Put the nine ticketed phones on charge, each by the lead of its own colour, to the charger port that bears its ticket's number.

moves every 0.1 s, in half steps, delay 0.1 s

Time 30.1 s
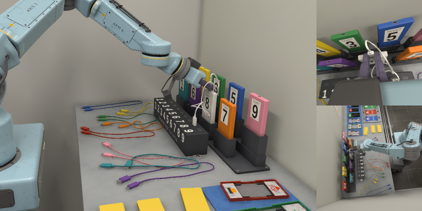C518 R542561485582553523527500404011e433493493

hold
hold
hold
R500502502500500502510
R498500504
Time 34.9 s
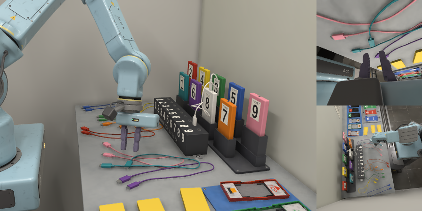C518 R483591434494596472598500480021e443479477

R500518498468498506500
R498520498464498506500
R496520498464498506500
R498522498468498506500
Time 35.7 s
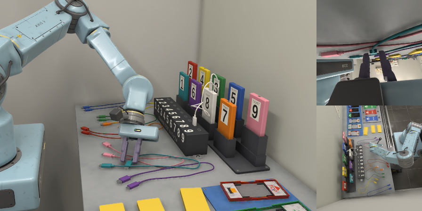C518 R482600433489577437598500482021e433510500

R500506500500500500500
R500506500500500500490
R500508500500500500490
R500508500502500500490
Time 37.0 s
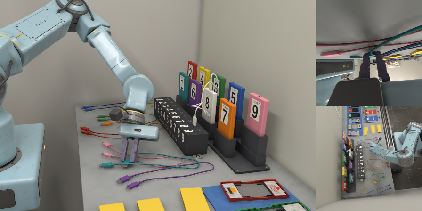C518 R482598434487579440598500479014e435507499

R506458546528520492500
R508470562528522492500
R510478576528522490500
R510482580528522488500
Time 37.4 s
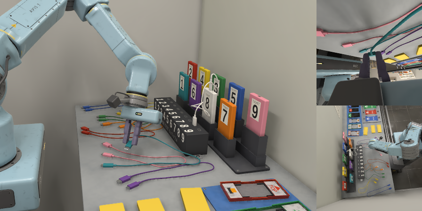C518 R484590444485590460593500464014e434492491

R510482582528522488500
R512482582528520486500
R510482582528520484500
R512482582526522484500
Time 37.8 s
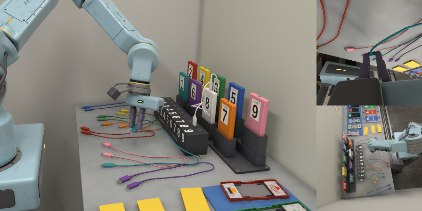C518 R486586461490598482586500450014e431483486

R512482582526522484500
R512482582526522482500
R514480582524522480500
R514480582522522480500
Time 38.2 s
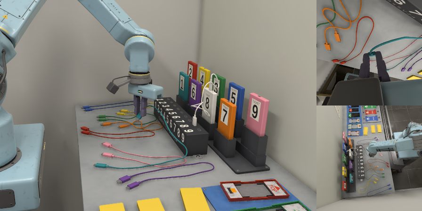C518 R489582479502600502577500436014e426478484

R514480580522522478500
R514480580522522476500
R514480580520522476500
R514480578518522476500
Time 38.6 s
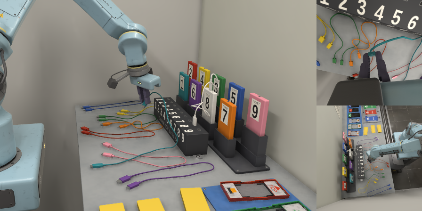C518 R492577497520597517565500424014e419476484

R516480578518520476500
R516480578518520474500
R518480576518522474500
R520482572516522474500
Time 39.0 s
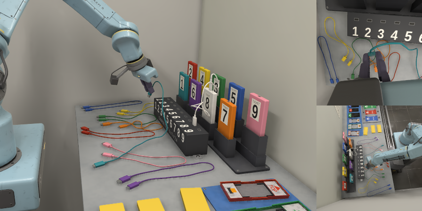C518 R496573514541588524552500414014e411479487

R530490564514522472500
R540498554512522472500e474564542
R552510538510522472500
R556520526508518474500
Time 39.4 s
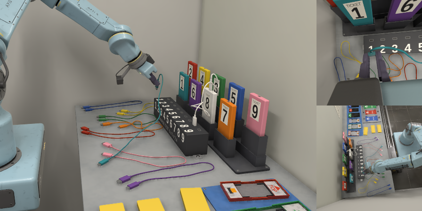C518 R503570528562575524537500407014e404490495

R542528512506512482500
R522530504504506492500
R508520502
hold
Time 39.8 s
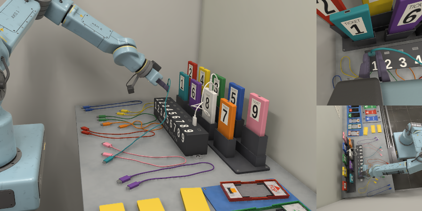C518 R511576532573565521527500404014e406502501

hold
hold
hold
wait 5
R502510498
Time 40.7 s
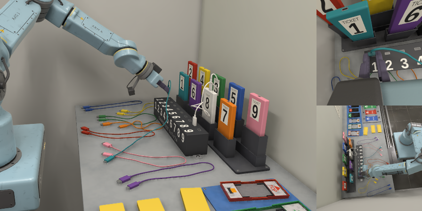C518 R512577532573565521527500404014e406503502

R504520496
R502522498
R500518500
R500516500
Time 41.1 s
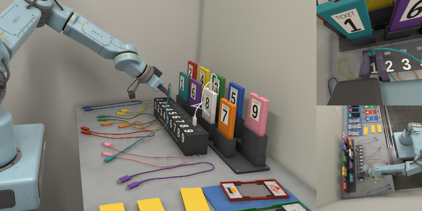C518 R512580532573565521527500404014e406507504

R500520500
R500530500e492536512
R500540500498500502500
R500538500
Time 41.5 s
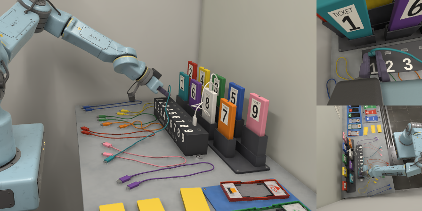C518 R512581531575563521527500404014e404511505

R500530500
R500516500
R500506500
R500504498
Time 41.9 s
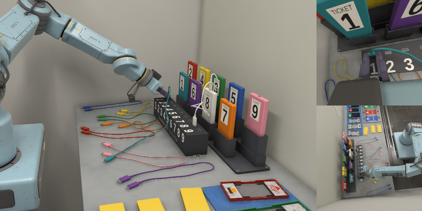C518 R512582532575563521527500404014e403513506

hold
hold
R498500502500500500510
R498498504500500500507
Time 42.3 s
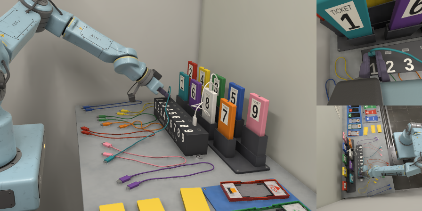C518 R512582532574564521527500404014e404511505

hold
hold
hold
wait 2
R484488496498500504500
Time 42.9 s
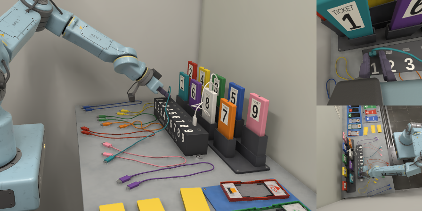C518 R512582532574564521527500404021e405510505

R468474490498500508500e500432474
R456462486498500510500e484432470
R448460486496500512500e462450474
R442458478494498514500
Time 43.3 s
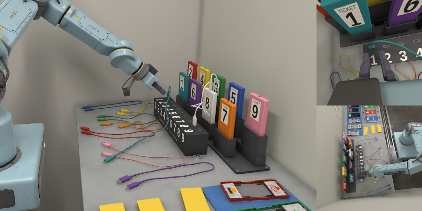C518 R506577530571568520527500404021e403499500

R438460458494494520500
R440472440492490522500
R454496424492484522500
R468516414490480522500
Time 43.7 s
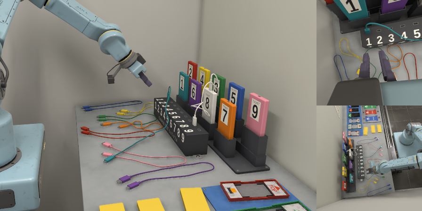C518 R493569522560577520531500405021e396486492

R478524404490478522500
R474528402488474524500
R472528396488474524500
R474528396486474522500
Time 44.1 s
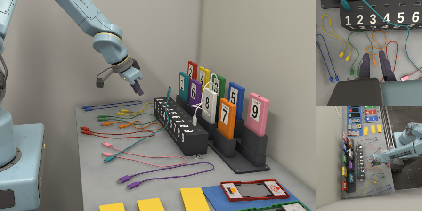C518 R486573502542588522547500412021e408470479

R472528398484474522500
R474528396484476522500
R474526396484476520500e540498492
R474526394482476518500e538506500
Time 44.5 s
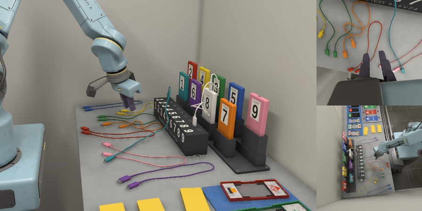C518 R480579480523596519563500422021e418466473

R474528396480476518500e540512504
R474530396480474518500e544518506
R476528400480476516500e546524510
R478526406480478514500e546526514
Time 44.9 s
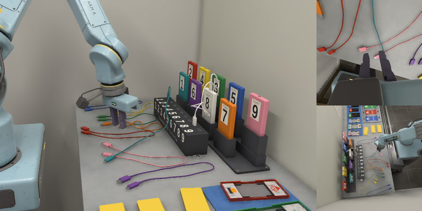C518 R473585457506599508577500436021e427468473

R482522428484482510500e536524512
R488516452490488506500e524520508
R494508474494494502500e512512506
hold
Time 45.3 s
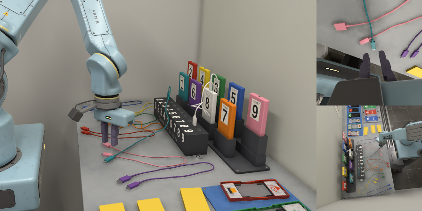C518 R469590441498600497585500447021e435473475

R500500498
hold
hold
hold
R500504500494500504500
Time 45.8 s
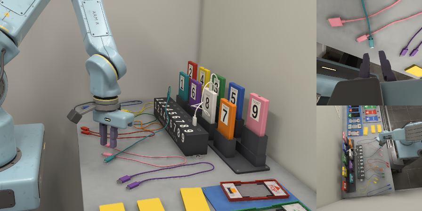C518 R469590439498600496585500447021e436473476

R500508502488502508500
R500512502480502514500
R502514502474502516500
R502516502470502518500
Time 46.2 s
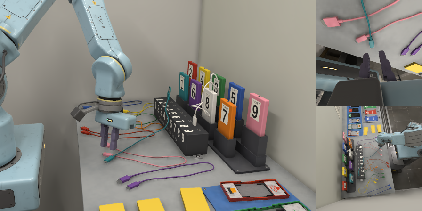C518 R469592439490598485584500446021e435478481

R500516502470502520500
R500514502470502520500
R500514502470502518500
R500518502476502514500
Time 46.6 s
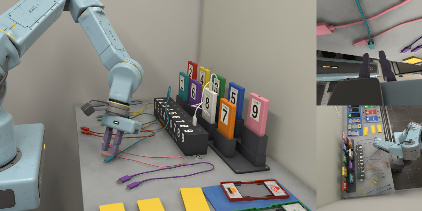C518 R469595440476590463584500445021e432493493

R500520502482502512500
R502522500490502508500
R502522500
R500514500
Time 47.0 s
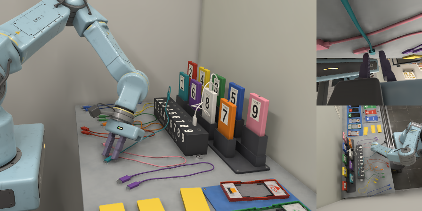C518 R470600440468583454583500444021e433504498

hold
R498504500500500500479
hold
hold
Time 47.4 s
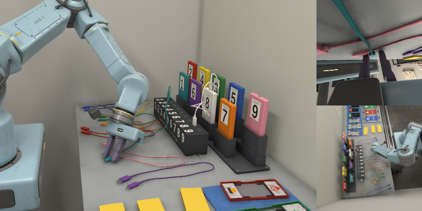C518 R470601440469583453583500444021e434506499

R498504502
hold
hold
hold
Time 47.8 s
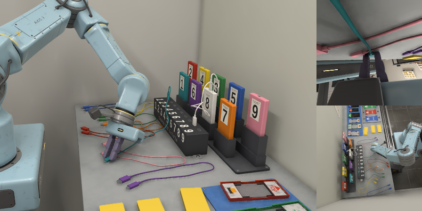C518 R470601440469583453583499444011e434506499

hold
R498490502508500496500
R500476504514500492500
R504456508520502486500
R506446516526502482500
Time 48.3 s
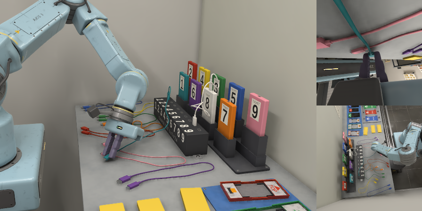C518 R470598440471586458583500444011e433501497

R510442524530502480500
R516448532530502480500
R520454542530502480500
R522460552532502478500
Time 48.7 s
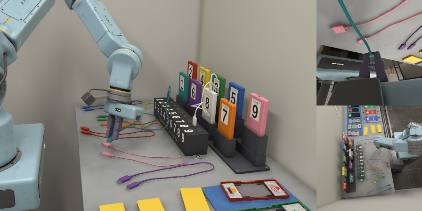C518 R472586445484596477582500442011e428482487

R526466562532502478500
R530470568530502478500
R532474570530502478500
R532474572532502478500
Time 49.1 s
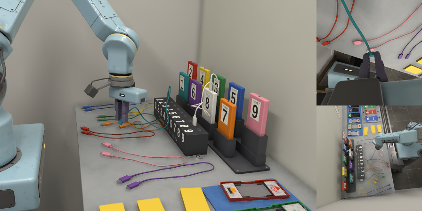C518 R478579458500600500581500441011e423470477

R532472572532502478500
R530472574530504478500e494480476
R530472572530504478500e494486484
R532472572530502478500e496492488
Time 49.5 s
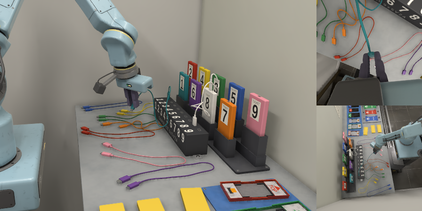C518 R485573474517596523580500439011e421464470

R534470572530502478500e496498496
R532468578530504476500e490504510
R534466586528510476500e480512522
R536464592526514476500e472520532
